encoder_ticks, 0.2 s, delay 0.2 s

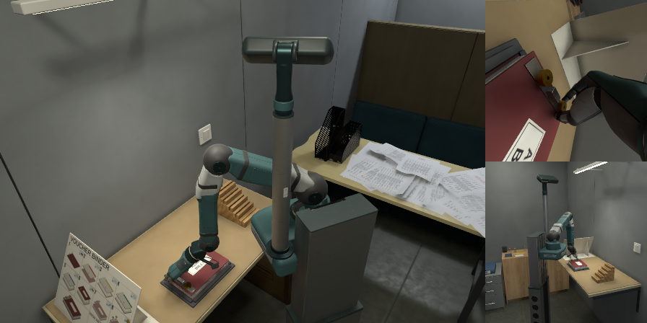R joints -76 57 119 -45 -49, 203 503 65, 53 23 -82, -39 92 0, 11, tips 15 28 125, 15 64 126, 6 44 74. Torso joints 879. Base. Camera -771 536 1188, 79 -28 -54, -36 -93 -4
1186,2698,3401,1533,1486,11,15,28,125,15,64,126,6,44,74,879,0,0,2048

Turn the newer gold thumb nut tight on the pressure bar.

1221,2661,3339,1765,1952,0,15,37,123,17,57,123,6,44,69,879,0,0,2048
